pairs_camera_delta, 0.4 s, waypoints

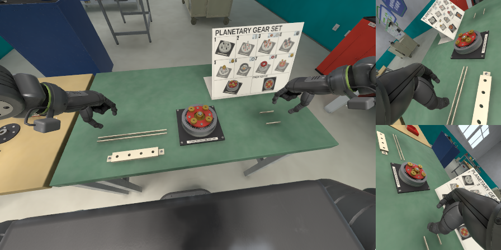R 303 -61 397, 0 54 84, -67 -63 40, 25, tips 12 13 105, 12 66 106, 5 36 62, -9 33 55, -18 33 50. L -238 -19 368, 0 55 83, -47 73 -49, 25, tips 12 -13 104, 12 -66 105, 5 -36 62, -8 -33 55, -18 -33 50. Base. Head -7 57. Camera 481, 0 -54 -84

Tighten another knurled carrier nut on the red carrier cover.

done
